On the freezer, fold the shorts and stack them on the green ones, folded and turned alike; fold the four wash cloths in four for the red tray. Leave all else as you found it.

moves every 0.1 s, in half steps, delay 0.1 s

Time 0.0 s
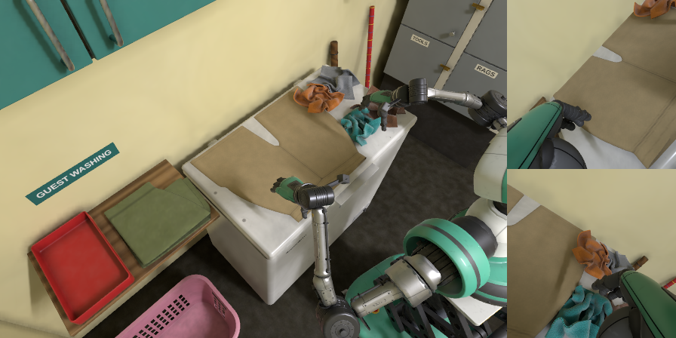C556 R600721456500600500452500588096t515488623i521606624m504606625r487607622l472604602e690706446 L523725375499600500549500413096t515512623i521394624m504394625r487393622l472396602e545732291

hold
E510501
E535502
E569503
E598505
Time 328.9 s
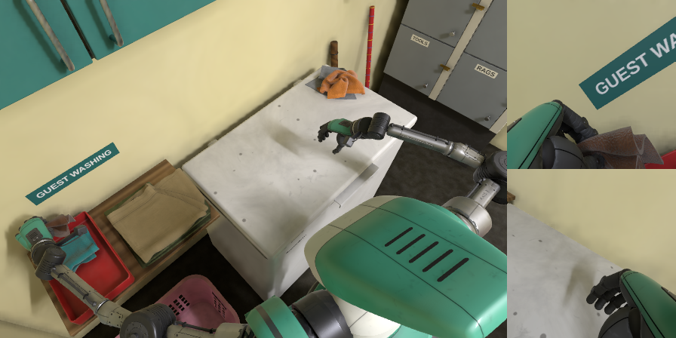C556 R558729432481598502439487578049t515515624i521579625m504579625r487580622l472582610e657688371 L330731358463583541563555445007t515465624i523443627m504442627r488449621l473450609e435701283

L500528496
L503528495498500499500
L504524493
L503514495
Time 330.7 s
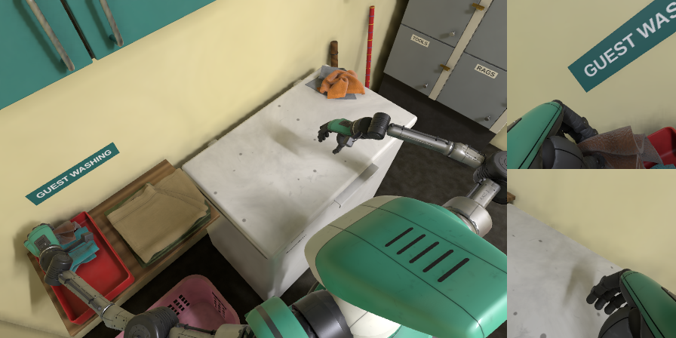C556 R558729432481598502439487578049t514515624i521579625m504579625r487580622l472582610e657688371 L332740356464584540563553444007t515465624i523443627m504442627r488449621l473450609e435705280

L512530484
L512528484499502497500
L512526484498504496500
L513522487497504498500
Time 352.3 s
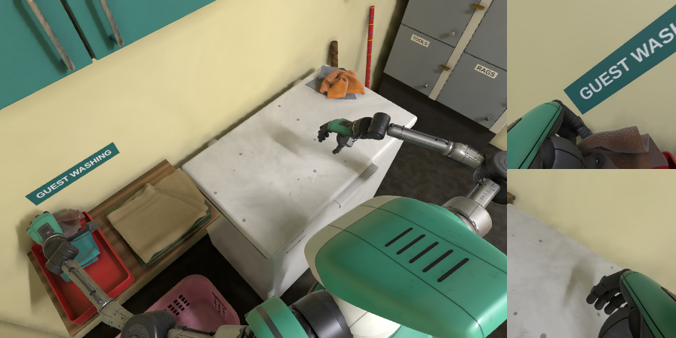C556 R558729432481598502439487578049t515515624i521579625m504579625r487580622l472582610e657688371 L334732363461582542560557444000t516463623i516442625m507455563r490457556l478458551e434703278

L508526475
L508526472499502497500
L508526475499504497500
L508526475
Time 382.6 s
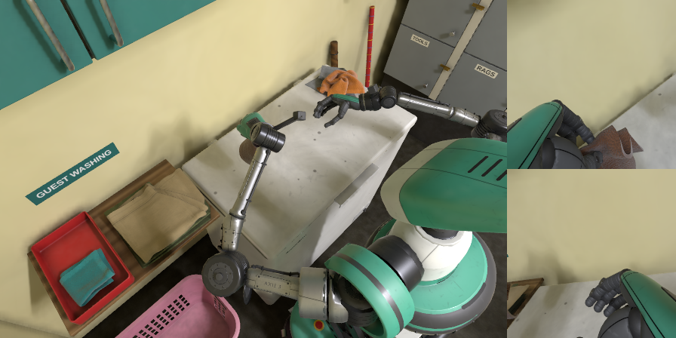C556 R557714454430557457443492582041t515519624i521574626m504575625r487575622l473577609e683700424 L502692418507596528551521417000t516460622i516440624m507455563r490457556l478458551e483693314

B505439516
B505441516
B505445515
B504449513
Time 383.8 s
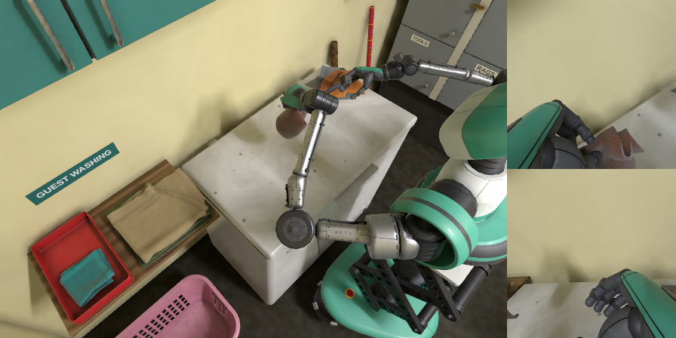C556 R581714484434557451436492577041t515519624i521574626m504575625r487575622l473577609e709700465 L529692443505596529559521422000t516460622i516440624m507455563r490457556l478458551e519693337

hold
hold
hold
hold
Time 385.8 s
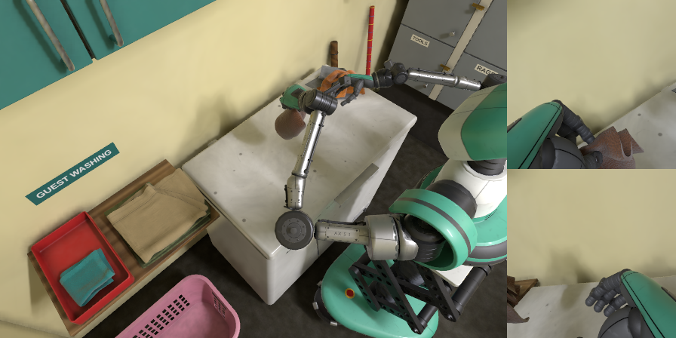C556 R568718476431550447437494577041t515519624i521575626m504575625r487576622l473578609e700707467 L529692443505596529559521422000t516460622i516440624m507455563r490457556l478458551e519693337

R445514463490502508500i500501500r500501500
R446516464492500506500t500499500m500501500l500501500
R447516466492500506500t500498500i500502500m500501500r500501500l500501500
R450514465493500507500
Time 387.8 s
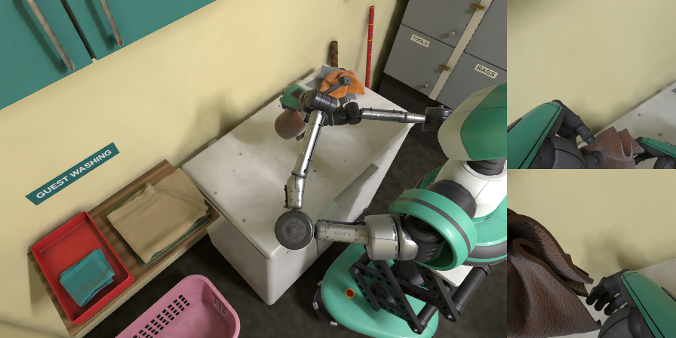C556 R529728448427531439436498577046t515516624i521577626m504577625r487578622l473580610e663732458 L529692443505596529559521422000t516460622i516440624m507455563r490457556l478458551e519693337

hold
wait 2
R500498497
hold
hold
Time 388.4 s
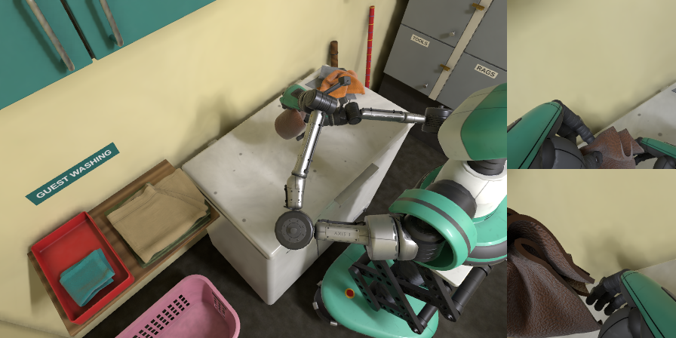C556 R529728447427531439436498577046t515516624i521577626m504577625r487578622l473580610e663732458 L529692442505596529559521422000t516460622i516440624m507455563r490457556l478458551e519693337

R500500500
hold
Rt500503500i500497500m500499500r500498500l500498500
Rt501512499i500493499m500496499
Rt500505500i500496500m500495500r500495500l500497500
R500500500t501512498i500493499m500496499l500497500
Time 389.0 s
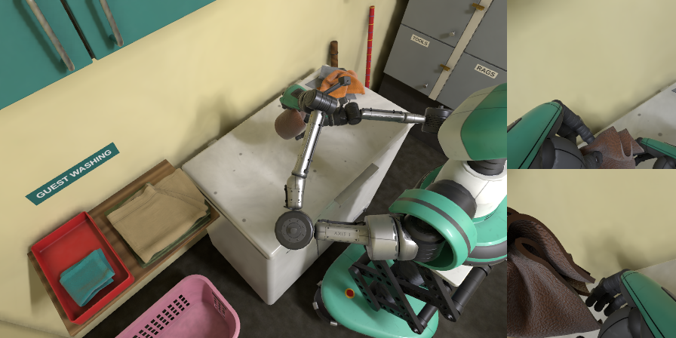C556 R529728447427531439436498577034t516524624i521572625m504574625r487575622l473578609e663732458 L529692442505596529559521422000t516460622i516440624m507455563r490457556l478458551e519693337

Rt499497500i500501500m500499500r500498500l500499500
Ri500501500l500498500
Rt499497501i500500501m500498500r500497500
Rt500505500i500496500m500499500r500494500l500493500
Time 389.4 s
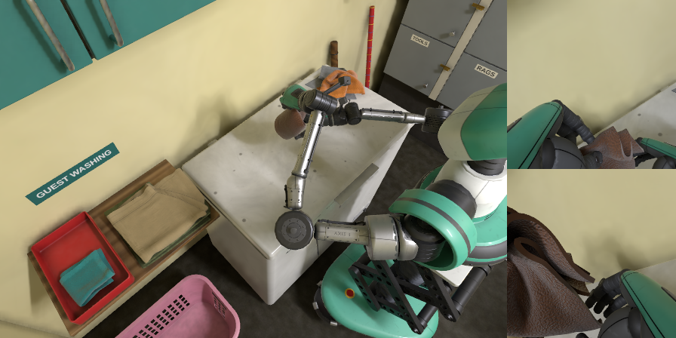C556 R528728447427531439436498577035t515522624i521572626m504572625r487573622l473575609e663732458 L529692442505596529559521422000t516460622i516440624m507455563r490457556l478458551e519693337

Rt502521495i500488497m500495499
Rt500502500i500497499m500500501r500499500l500498500
Rm500499500r500499500l500499500
R500500500t499496501i500502501r500497500l500497500
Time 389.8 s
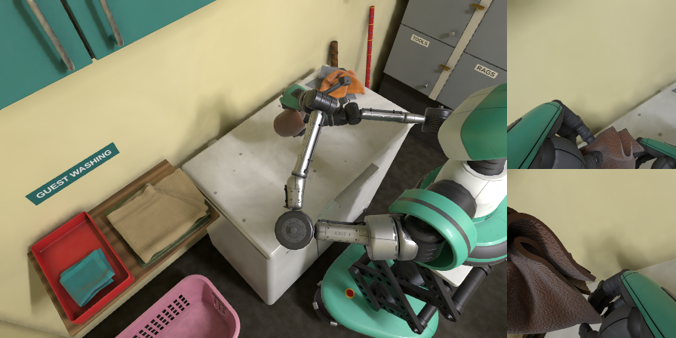C556 R528728447427531439436498577023t515530623i521566624m504570625r487568622l472570610e663732458 L529692442505596529559521422000t516460622i516440624m507455563r490457556l478458551e519693337

Rt501514496i500493498m500496498r500496500l500496500
Rt503526491i499487496m500493498
Rt503527489i499485496m500492498r500498500l500498500
Rt503523488i499486495m500492498r500498500l500497500
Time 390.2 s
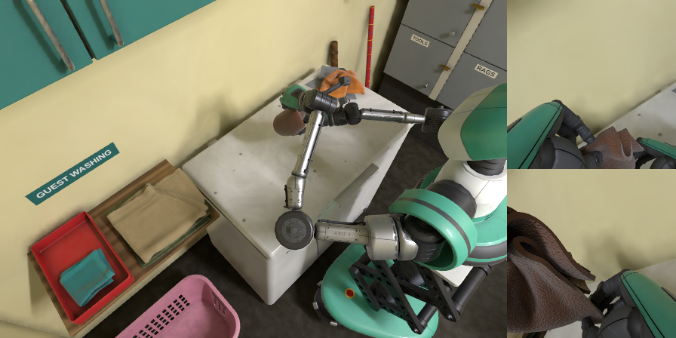C556 R528728447427531439436498577002t516545619i520559623m504564623r487564622l472566610e663732458 L529692442505596529559521422000t516460622i516440624m507455563r490457556l478458551e519693337

Rt504522488i500484494m500493498r500497500l500497500
R499500499t504522488i500482493m500494499r500496500l500496500
Rt505522488i500481493m500495499r500496500l500497500
Rt505524486i499479492m500494498r500497500l500497500
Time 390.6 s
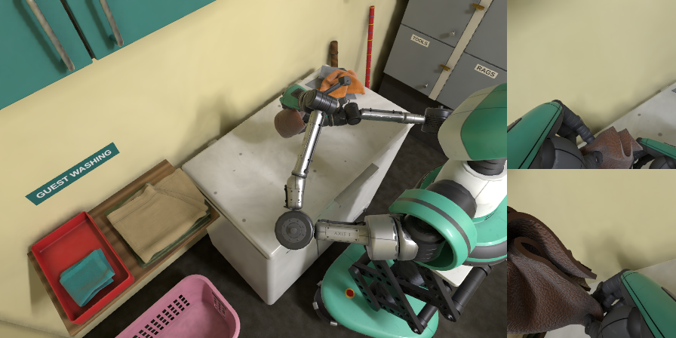C556 R528728447427531439436498577000t515548619i522560624m504559623r487560622l472562610e662732458 L529692442505596529559521422000t516460622i516440624m507455563r490457556l478458551e519693337

Rm501493498r500497500l500497500
Rt504525485i497478491m501492498r500497500l500497500
R500500500l500497500
Rt505525484i497478490m500492497r500498500
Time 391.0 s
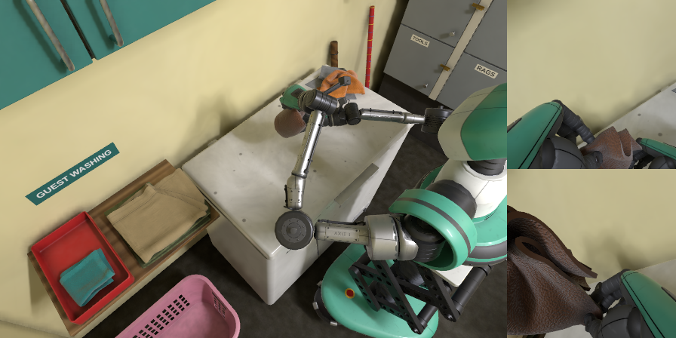C556 R528728447427531439436498577000t513549619i518559625m504559624r487556622l472558610e662732458 L529692442505596529559521422000t516460622i516440624m507455563r490457556l478458551e519693337

R500500500t508526484i502477490m500490496r500498500l500498500
Rt508526484m501490496
Ri503476490
Rr500499500
Rt508527484m501489496l500499500
Ri501476489r500499500
hold
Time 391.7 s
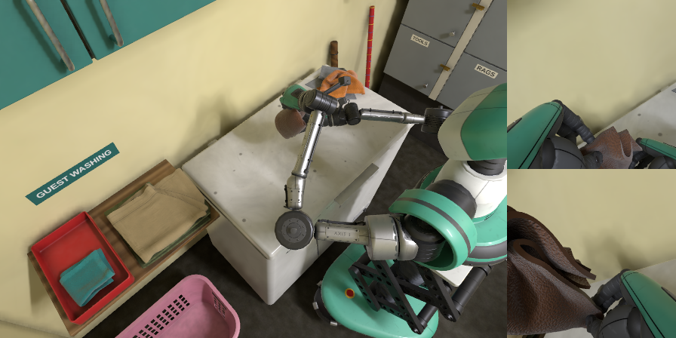C556 R528729447427531439436498577000t513549619i519559625m504559625r487554622l472556610e662732458 L529692442505596529559521422000t516460622i516440624m507455563r490457556l478458551e519693337

Rt507528483i500475489m500488495r500499500l500499500
hold
Rt506528482r500499500
R504496504501502499500t506529482i498474488m501488494r500499500l500499500
R522478517508504491500r500499500 L499498499501502499500
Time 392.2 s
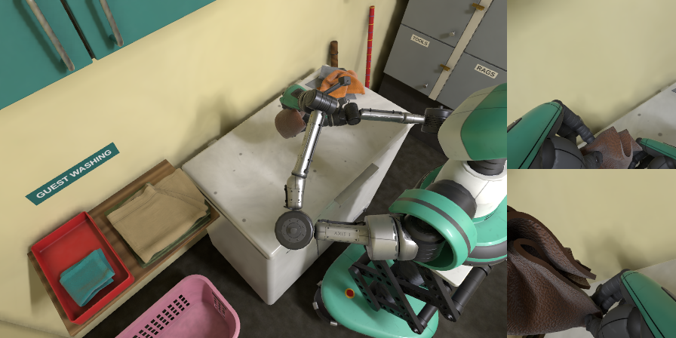C556 R528729447427531439436498577000t514549620i521559626m503558625r487553622l472555610e662732458 L529692442505596529559521422000t516460622i516440624m507455563r490457556l478458551e519693337

R537462531516506485500 L497498497501502496500
R543452536519506482500t506529481r500499500l500499500 L498500496503502494500
R540452534519506482500i498473488 L498500496503502494500
R537450528522504482500 L496500496503502494500
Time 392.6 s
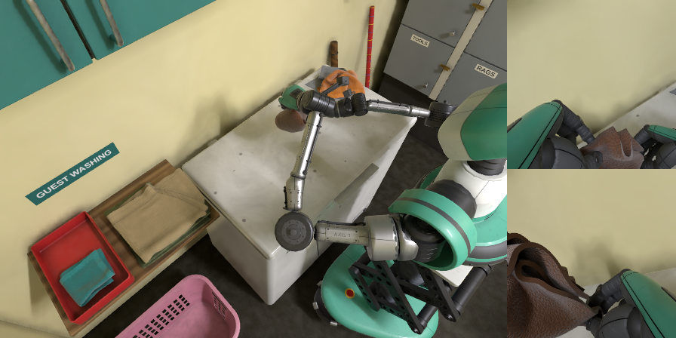C556 R536721454428545447439496579000t514549620i521559626m503559625r487552622l472554610e667725464 L528692442508595530558520421000t516460622i516440624m507455563r490457556l478458551e519694336

R534450523522504482500 L493500496504502493500
R531448517520504481500m501487494e504448528 L494500495504502493500
R529446516520502481500 L494500495505502494500
R528444514523502481500i498473487 L494500495505502494500
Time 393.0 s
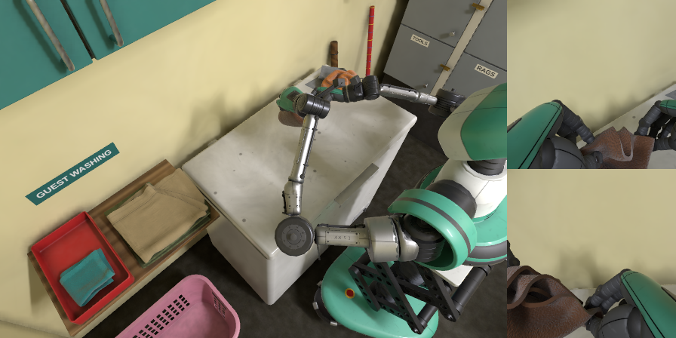C556 R543711459434562458441491580000t514549620i521558626m503558625r487551622l472553610e668715469 L527692441513594533558520421000t516460622i516440624m507455563r490457556l478458551e519695333

R527444511525502479500t507530481r500499500 L494502495505502491500
R523442510522502479500 L494502495505504491500
R519442509522502479500 L494502495505504491500
R514444505523502481500 L494502495505502491500
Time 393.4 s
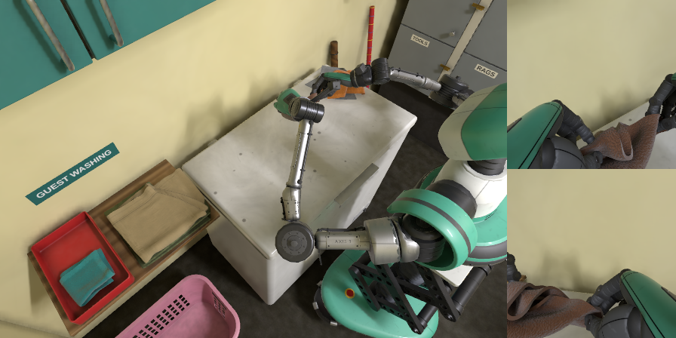C556 R549700462444577470440487579000t514549620i521558626m503558625r487551622l472553610e665704473 L526692440519591536557520420000t516460622i516440624m507455563r490457556l478458551e519697330

R511444502523502483500 L496502496505502491500
R508446500523502486500 L499500499505502491500
R506446500522504488500 L500498500505500491500
R504446498522504488500 L504498501505500488500
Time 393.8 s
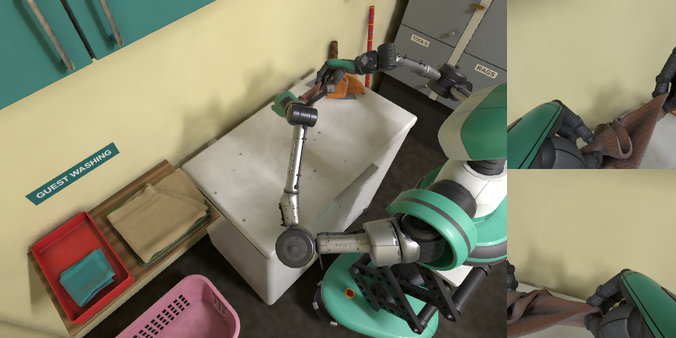C556 R551688463453587486440480577000t514550620i521558626m503558625r487550622l472553610e658695474 L526693440526588539557519420000t516460622i516440624m507455563r490457556l478458551e519698328

R506448497524504489500 L506496503505500488500
R504448496522504490500l500499500e480450498 L506496505507500490500
R503452494521504492500 L506496505507500490500
R501470496513502495500
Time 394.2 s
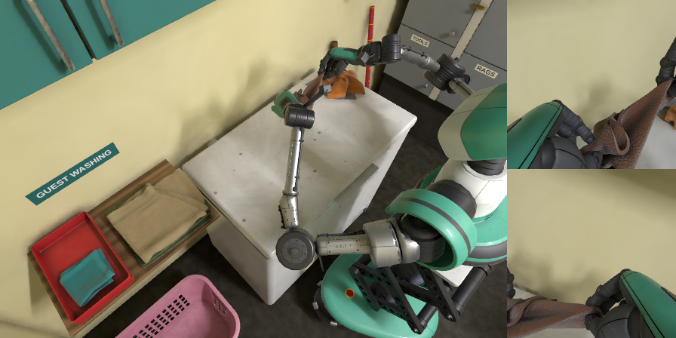C556 R552678463460592502440472575000t514550620i521558626m503558625r487550622l472553610e653684473 L527692441533584543559518421000t516460622i516440624m507455563r490457556l478458551e520700327

hold
hold
Lt505466481i508537479
Lt503476489i505527489m500502504r500501501
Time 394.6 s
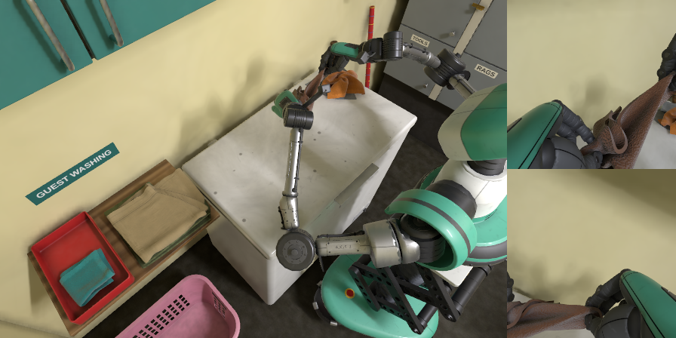C556 R552675463461592505440470575000t514550620i521558626m503558625r487550622l472552610e652683473 L527692442534583544559518421000t516460622i516440624m507455563r490457556l478458551e520700327

Lt500499501i502502501m499501527r500506514l502504505
Lt500527505i503469504m497475555r499497545l503506527
Lt500546501i503456500m496450555r496458564l500486551
Lt500541499i504468499m498439532r496433549l492448549
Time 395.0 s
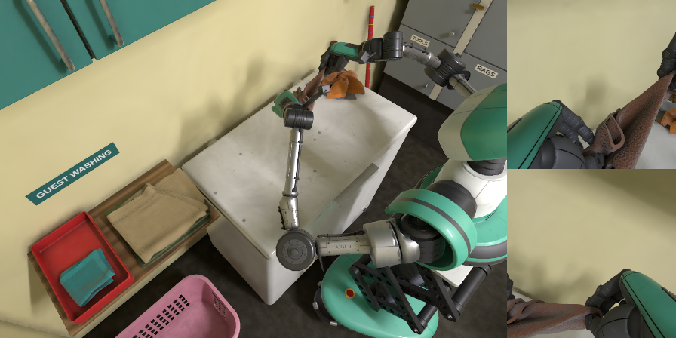C556 R552675463461592505440470575000t514550620i521558626m503558625r487550622l472552610e652683473 L527692441534583544559518421023t516474627i517424629m505448607r489463587l481466568e520700327

Lt500526496i503481496r499440519l491433523
Lt499513497i502491497m501481500r500470500l494451499
Lr501490498l499482495
Ll501496498
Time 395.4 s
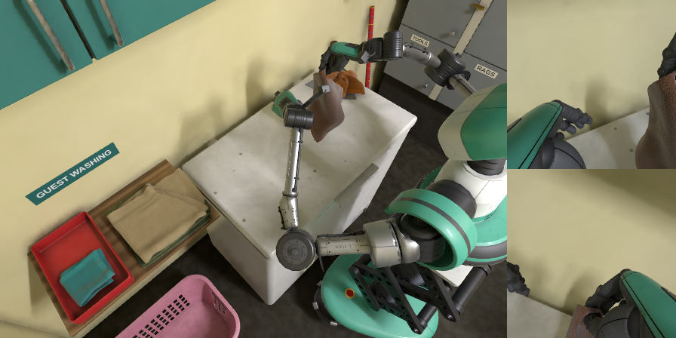C556 R552675463461592505440470575000t514550620i521558626m503558625r487550622l472552610e652683473 L527692441534583544559517421096t515511623i521398625m504395625r487396622l472400604e520700327

Lm500499500l500498499
Lr500499500l500497498
hold
Ll499497498
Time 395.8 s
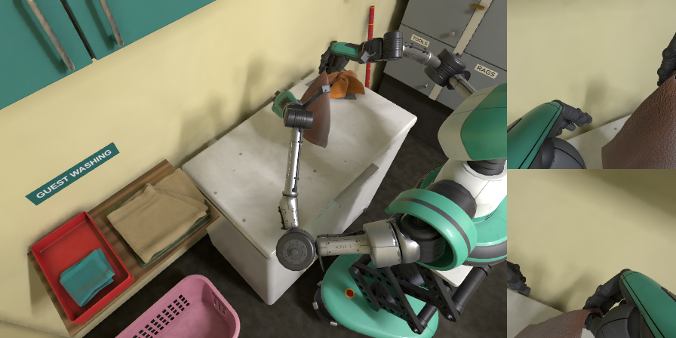C556 R552675463461592505440470575000t514550620i521558626m503558625r487550622l472552610e652683473 L527692441534583544559518421096t515512623i521398625m504394625r488393622l473398604e520700327

hold
hold
hold
hold
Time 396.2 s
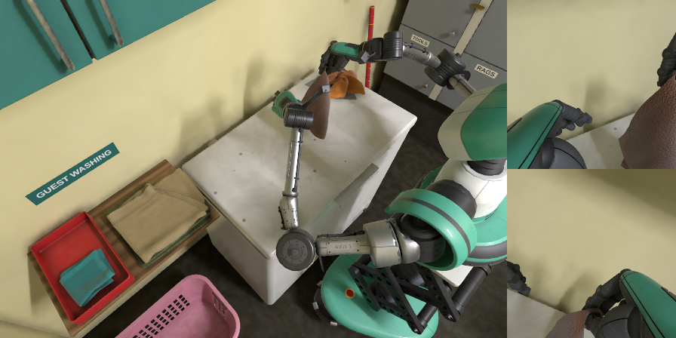C556 R552675463461592505440470575000t514550620i521558626m503558625r487550622l472552610e652683473 L527692441534583544559518421096t515513623i521398625m504394625r488393622l472399604e520700327

hold
hold
hold
hold
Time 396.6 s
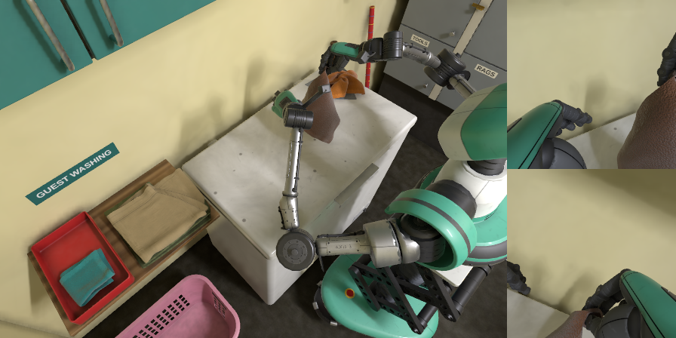C556 R552675463461592505440470575000t514550620i521558626m503558625r487550622l472552610e652683473 L527692441534583544559518421096t515513623i521398625m504394625r488393622l472399604e520700327

hold
hold
hold
hold
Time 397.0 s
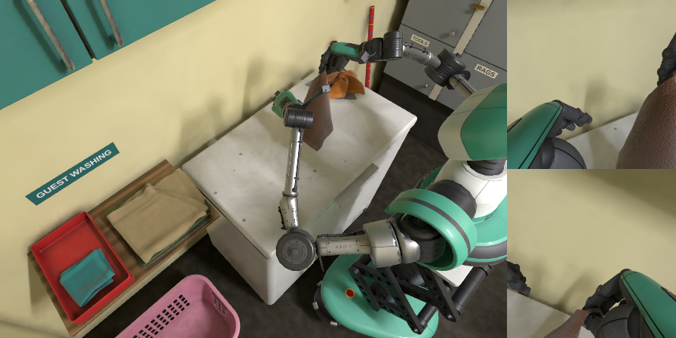C556 R552675463461592505440470575000t514550620i521558626m503558625r487550622l472552610e652683473 L527692441534583544559518421096t515513623i521398625m504394625r488393622l472399604e520700327

hold
hold
hold
hold
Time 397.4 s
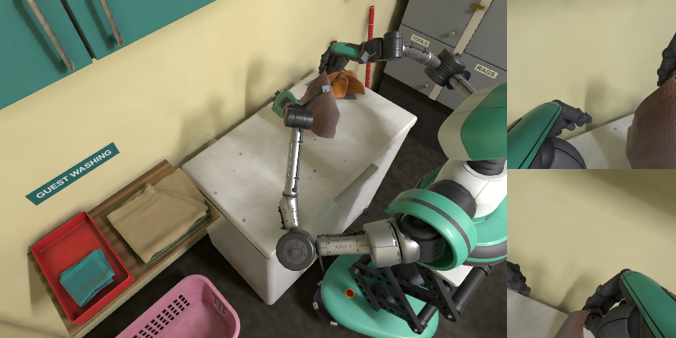C556 R552675463461592505440470575000t514550620i521558626m503558625r487550622l472552610e652683473 L527692441534583544559518421096t515513623i521398625m504394625r488393622l472399604e520700327

hold
hold
hold
hold
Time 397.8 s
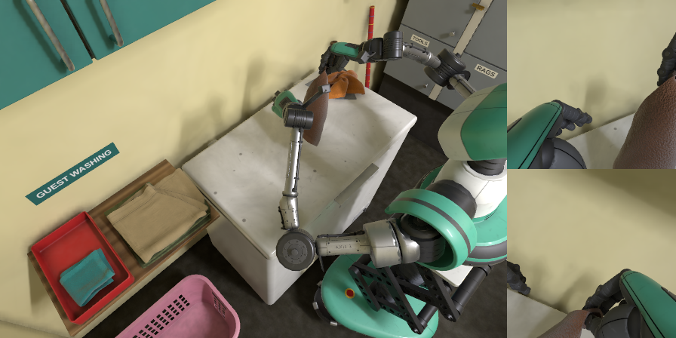C556 R552675463461592505440470575000t514550620i521558626m503558625r487550622l472552610e652683473 L527692441534583544559518421096t515513623i521398625m504394625r488393622l472399604e520700327

hold
hold
hold
hold
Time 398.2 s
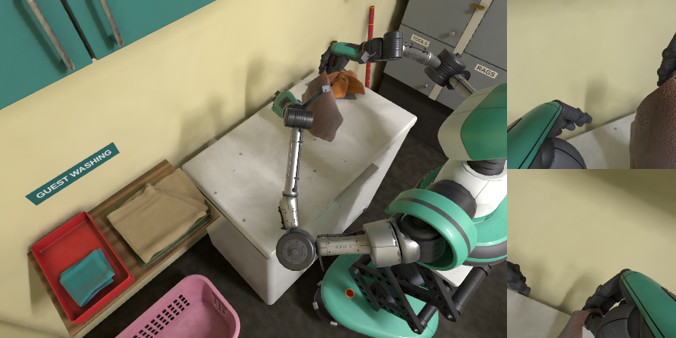C556 R552675463461592505440470575000t514550620i521558626m503558625r487550622l472552610e652683473 L527692441534583544559518421096t515513623i521398625m504394625r488393622l472399604e520700327

hold
hold
hold
hold
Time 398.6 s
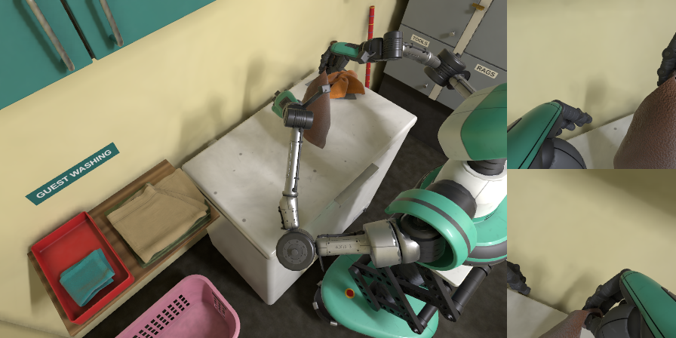C556 R552675463461592505440470575000t514550620i521558626m503558625r487550622l472552610e652683473 L527692441534583544559518421096t515513623i521398625m504394625r488393622l472399604e520700327

hold
hold
hold
hold
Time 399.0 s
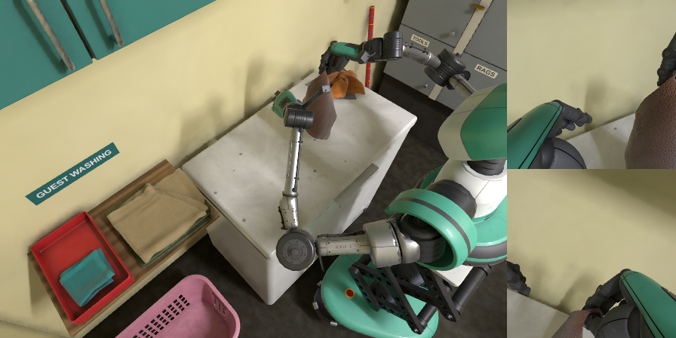C556 R552675463461592505440470575000t514550620i521558626m503558625r487550622l472552610e652683473 L527692441534583544559518421096t515513623i521398625m504394625r488393622l472399604e520700327

hold
hold
hold
hold
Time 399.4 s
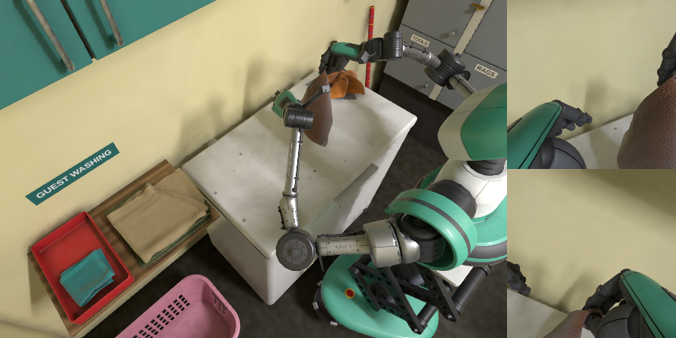C556 R552675463461592505440470575000t514550620i521558626m503558625r487550622l472552610e652683473 L527692441534583544559518421096t515513623i521398625m504394625r488393622l472399604e520700327

hold
hold
hold
hold
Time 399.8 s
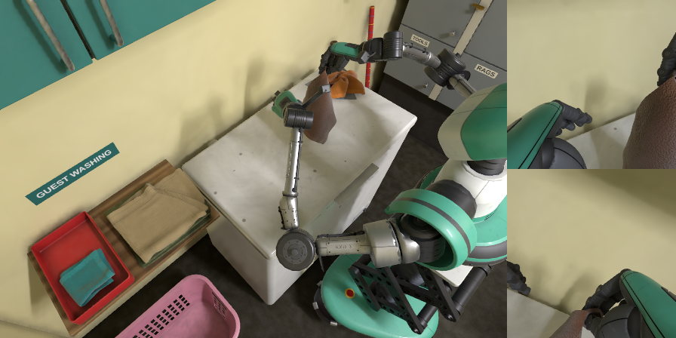C556 R552675463461592505440470575000t514550620i521558626m503558625r487550622l472552610e652683473 L527692441534583544559518421096t515513623i521398625m504394625r488393622l472399604e520700327

hold
hold
hold
hold
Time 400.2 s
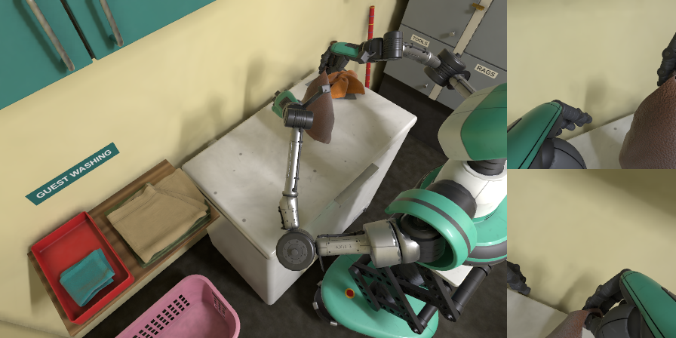C556 R552675463461592505440470575000t514550620i521558626m503558625r487550622l472552610e652683473 L527692441534583544559518421096t515513623i521398625m504394625r488393622l472399604e520700327

hold
hold
hold
R501498501501490499500 L493506493501500496500t500497501i500499500m500501500r500502500l499498499
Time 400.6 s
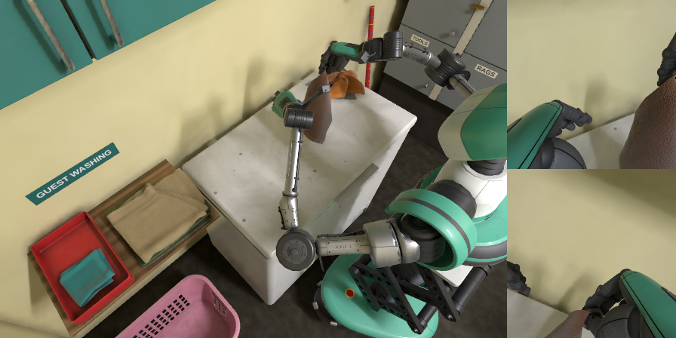C556 R552675463461592505440470575000t514550620i521558626m503558625r487550622l472552610e652683473 L527692441534583544559518421096t515513623i521398625m504394625r488393622l472399604e520700327

R501498501501478496500 L485514487502500491500t500489503i500503501m500503501r500504500l500499500
R502500504501474496500 L481520482504500490500t500496501i500499500m500504500r500504500
R502500504503474497500 L482520484504500490500t500488502i500506501m500505500r500504500l500501501
R501498501503474497500 L482520484504500490500t500501499i500498499m500500499r500501500l500501500
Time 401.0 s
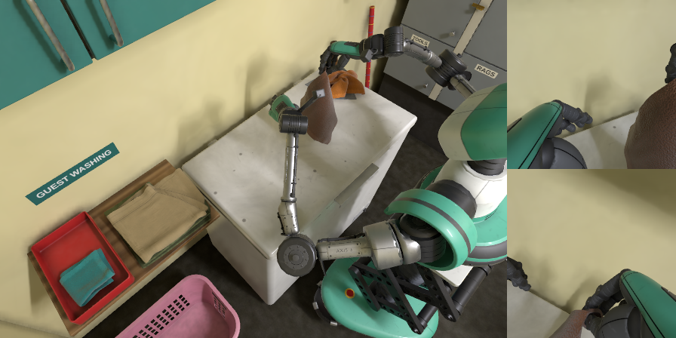C556 R553675463463593501429471565000t514550620i521558626m503558625r487550622l472552610e655685474 L524695439539580546560516422092t515505625i521400626m504397626r488397622l472398604e520702322

R501498501503474497500 L482520484502500491500t500500499i500500499m500504500r500504500l500503501
R501500501503474497500 L484518485504500493500
R501500501503474497500 L484518488505500491500t500498500m500505500r500505500l499501501
R501498501503476497500 L487522488504500490500t500498500m500504500
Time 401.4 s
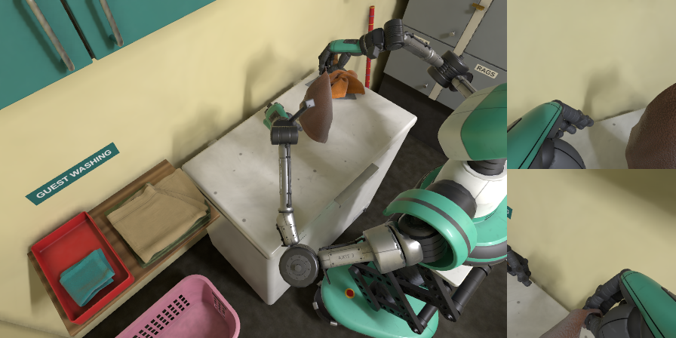C556 R553675463465594496419472551000t514550620i521558626m503558625r487550622l472552610e657686474 L521698436543577548561514422087t515504624i521405627m504401625r488401622l473404606e521703317

R501498501503476497500 L487522488502500491500t500496500i500499498m500504500r500504500l499500500
R501500501503474497500 L487520491502500491500t500496501i500496499m500501500r500502500
R501500501503476500500 L488520492502500491500t501483501i500501500m500504500r500502500
R501500501503476500500 L493522493504500490500t500498500i500499499r500503500l500502501
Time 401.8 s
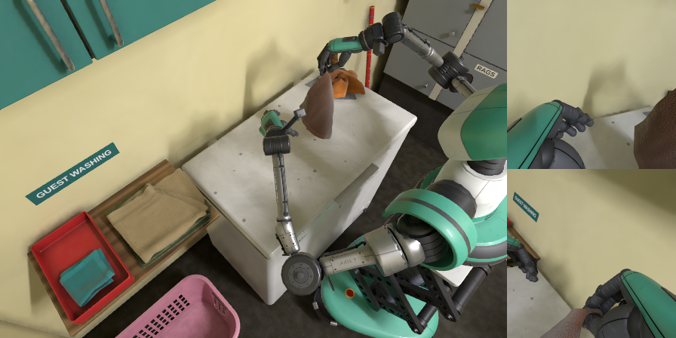C556 R553675464469595492409473532000t514550620i521558626m503558625r487550622l472552610e657688474 L518703434549572549562511422081t515499625i521402626m504405625r488405622l472404607e523705312

R501498501504476498500 L494522495505500491500t500500499i500504499m500505500r500505500l501504502
R500498500504476498500 L496520496504500493500t500503499i500504499m500501500r500502500l501502501
R500500500503476497500 L496520496502500491500t500488500i500502501m500503500r500502500l500502501e504500487
R501500501501476499500 L497524497502498491500t500499500i501500500r500502500
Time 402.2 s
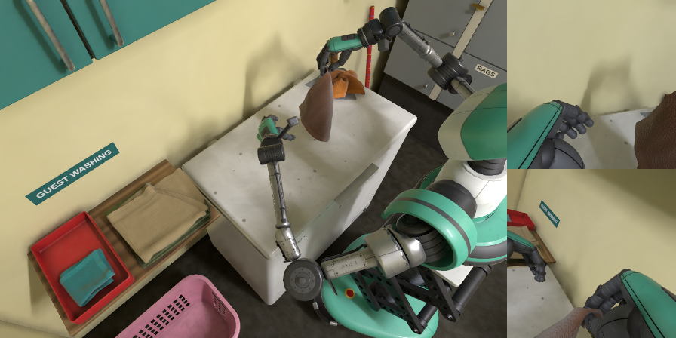C556 R553675464471595490405473515000t514550620i521558626m503557625r487550622l472552610e656688474 L517708433554567551562510422072t515495624i520407626m504409625r488409622l473407608e524706310

R501498501503476500500 L499522499504498493500t500501500i501502499m500504500r500504500l500503501
R501500501504476501500 L503522500504500493500i500506499r500503500
R500500500504476498500 L500522500504500493500t500492500i500499501r500501500
R500500500504474498500 L500522500504500493500t500499500i500501500m500502500r500501500l500502500
